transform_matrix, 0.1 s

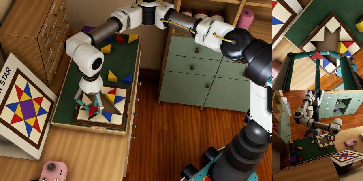R 468 -484 87, 0 0 -100, -86 50 0, 22, tips 0 -17 199, 15 8 199, -16 9 199. Base. Camera 855 156 1165, -43 -44 -79, -77 63 6
matrix: -0.504 -0.864 0.002 0.468 -0.864 0.504 0.000 -0.484 0.000 -0.002 -1.000 0.087; gripper: 0.022; thumb: 0.000 -0.017 0.199; index: 0.015 0.008 0.199; middle: -0.016 0.009 0.199
base: 0.000 0.000 0.000

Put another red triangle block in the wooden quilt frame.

matrix: -0.515 -0.857 0.001 0.468 -0.857 0.515 0.001 -0.485 -0.001 0.000 -1.000 0.084; gripper: 0.007; thumb: 0.000 -0.012 0.197; index: 0.006 0.004 0.196; middle: -0.006 0.004 0.196
